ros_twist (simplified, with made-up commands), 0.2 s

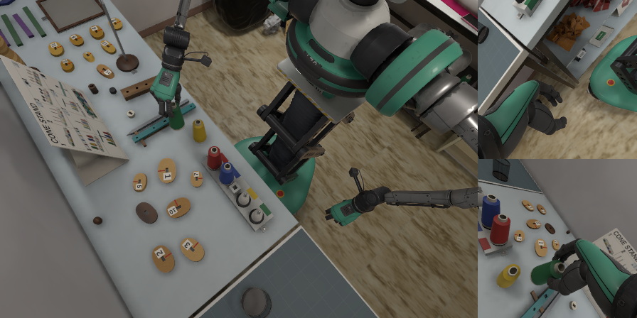R 426 -237 947, 4 3 -100, 87 49 5, 34, tips 15 20 124, 24 69 126, 6 69 125, -10 42 57, -22 42 52. L 118 364 716, -33 8 -94, -91 24 33, 30, tips 15 -24 124, 24 -69 125, 7 -69 126, -10 -40 66, -22 -39 59. Base. Camera 617 266 1698, -31 -28 -91, -78 62 7

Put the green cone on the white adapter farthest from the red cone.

right_twist: {linear: {x: 0.042, y: 0.220, z: 0.067}, angular: {x: 0.01, y: -0.03, z: 0.13}}
right_gripper: {position: 0.019}
right_thumb: {thumb_x: 0.000, thumb_y: 0.000, thumb_z: 0.000}
right_index: {index_x: 0.000, index_y: 0.000, index_z: 0.000}
right_middle: {middle_x: 0.000, middle_y: 0.000, middle_z: 0.000}
right_ring: {ring_x: 0.000, ring_y: 0.000, ring_z: 0.000}
right_little: {little_x: 0.000, little_y: 0.000, little_z: 0.000}
left_twist: {linear: {x: 0.000, y: 0.000, z: 0.000}, angular: {x: 0.00, y: 0.00, z: 0.00}}
left_gripper: {position: 0.031}
left_thumb: {thumb_x: 0.000, thumb_y: 0.000, thumb_z: 0.000}
left_index: {index_x: 0.000, index_y: 0.000, index_z: 0.000}
left_middle: {middle_x: 0.000, middle_y: 0.000, middle_z: 0.000}
left_ring: {ring_x: 0.000, ring_y: 0.000, ring_z: 0.000}
left_little: {little_x: 0.000, little_y: 0.000, little_z: 0.000}
cmd_vel: {linear: {x: 0.000, y: 0.000}, angular: {z: 0.00}}
